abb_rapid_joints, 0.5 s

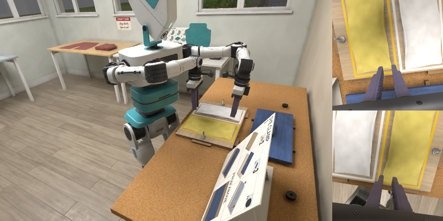R joints 103 -9 -94 102 -80 82 83, 271 115 105, 2 1 -100, 44 -90 0, 22. L joints 94 45 -91 96 -81 92 -102, 462 206 105, -9 -6 -99, -43 90 -1, 22. Torso joints 362. Base. Camera 1007 -598 679, -71 49 -50, 60 80 -6
T_ROB_R: MoveAbsJ [102.5,-8.7,-93.6,101.8,-80.2,82.0,83.4], vmax, fine, tool0;
T_ROB_R: g_MoveTo 22.3;
T_ROB_L: MoveAbsJ [94.1,44.5,-91.0,96.5,-80.9,92.1,-102.2], vmax, fine, tool0;
T_ROB_L: g_MoveTo 21.9;
Set_torso [361.6];
Set_base [0.0,0.0,0.0];

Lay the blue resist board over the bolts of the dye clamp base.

T_ROB_R: MoveAbsJ [103.8,-0.7,-88.7,101.5,-77.0,88.0,56.7], vmax, fine, tool0;
T_ROB_R: g_MoveTo 28.3;
T_ROB_L: MoveAbsJ [98.5,43.5,-90.9,87.4,-76.8,94.3,-90.0], vmax, fine, tool0;
T_ROB_L: g_MoveTo 28.9;
Set_torso [359.5];
